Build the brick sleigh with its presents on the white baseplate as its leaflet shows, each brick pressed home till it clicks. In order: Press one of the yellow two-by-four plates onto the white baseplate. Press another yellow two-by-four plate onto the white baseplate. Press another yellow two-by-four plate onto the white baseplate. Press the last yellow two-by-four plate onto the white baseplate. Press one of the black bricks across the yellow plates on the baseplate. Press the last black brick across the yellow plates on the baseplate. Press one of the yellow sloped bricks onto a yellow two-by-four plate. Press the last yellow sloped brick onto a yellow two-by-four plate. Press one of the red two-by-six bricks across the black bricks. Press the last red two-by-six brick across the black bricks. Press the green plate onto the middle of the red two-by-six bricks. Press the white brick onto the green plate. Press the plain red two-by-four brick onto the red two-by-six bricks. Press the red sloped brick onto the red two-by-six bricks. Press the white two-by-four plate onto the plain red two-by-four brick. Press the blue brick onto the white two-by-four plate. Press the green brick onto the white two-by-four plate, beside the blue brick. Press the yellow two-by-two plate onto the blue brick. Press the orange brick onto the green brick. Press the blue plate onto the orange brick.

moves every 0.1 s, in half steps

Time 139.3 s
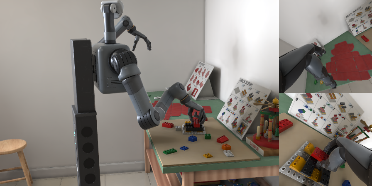C512 R578639709502600500599498489025t517526623i525568624m506568624r486543556e510610634 L503544838499600500404499472096t517513622i529394623m506393625r482393621e416555816

R500502500
hold
R499502499 L503500500
Re505498494
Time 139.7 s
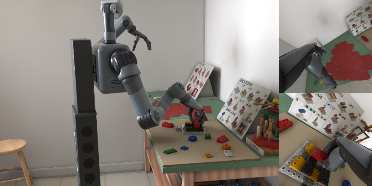C512 R578639709501600500599499489025t516526623i525568624m506568624r486543556e510610633 L503544838499600500404499472096t517513622i529394623m506393625r482393621e416555816

hold
hold
hold
R500508500
R500516500
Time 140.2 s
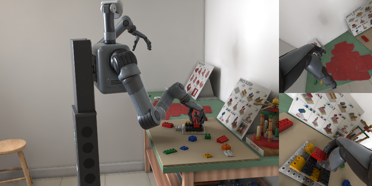C512 R578640708502600500599498489025t516526623i525568624m506568624r486543556e511610633 L503543838499600500404499472096t517513622i529394623m506393625r482393621e416555816

R500522500
R500528500 L500502500
R500530500
R500534500
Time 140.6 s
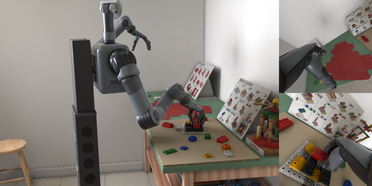C512 R578641709503600500599497489025t516526623i525567624m506568624r486543556e510610633 L502543838500600500404500472096t517513622i529394623m506393625r482393621e416555816

hold
hold
hold
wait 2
R501522499t503522494i499489498m500490497
